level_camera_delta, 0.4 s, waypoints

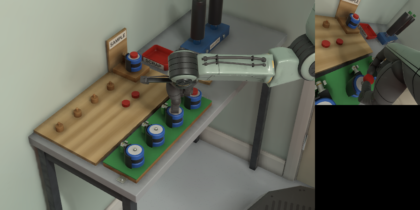R 51 988 1175, -1 100 1, 9 -1 100, 9, tips 22 36 128, 24 75 130, 8 54 76, -13 51 68. Base. Camera 1071, 0 64 77, 100 0 0

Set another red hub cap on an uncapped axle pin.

R502501495499500499491t500503499i501496498m500500500r500500500 B500500500
